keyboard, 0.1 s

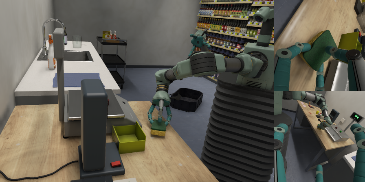R 426 183 1503, -30 19 -93, -95 7 31, 142, tips 0 -82 147, 71 41 147, -71 41 147. L 143 468 898, -8 69 -72, -8 -72 -69, 42, tips 0 24 146, 28 -14 147, -29 -14 147. Camera 513, 3 34 94, 100 -8 0

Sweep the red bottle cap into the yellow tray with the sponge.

L> a3 r12 w1 e4 x16 thumb 0 1 1
